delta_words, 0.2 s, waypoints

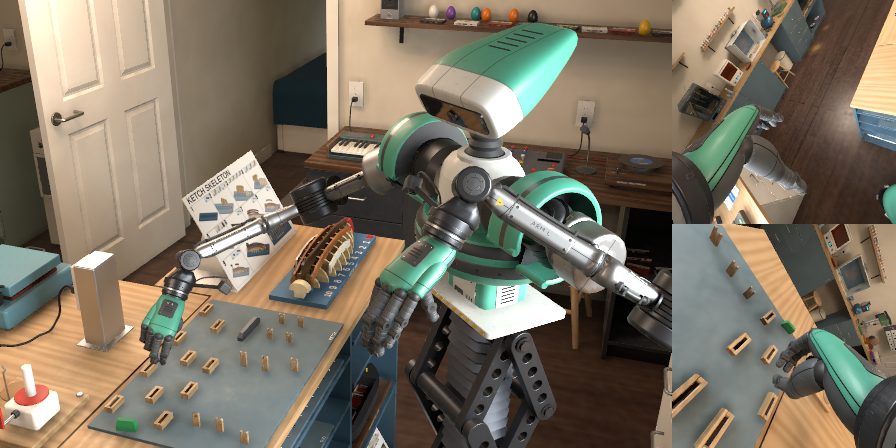R -394 990 1454, -26 96 4, -16 0 -99, 10, tips 16 32 124, 21 57 125, 4 57 125, -10 40 66, -22 39 59. L 88 588 935, 1 100 0, 82 -1 57, 96, tips 15 12 123, 21 -106 124, 4 -106 125, -12 -107 122, -28 -104 102. Base. Camera 1074, 0 42 91, 100 1 0

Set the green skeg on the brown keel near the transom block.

R away 1 tipaway 0 close 1t499500501i500499500m500500500r500500500l500500499 L away 1 B533533500
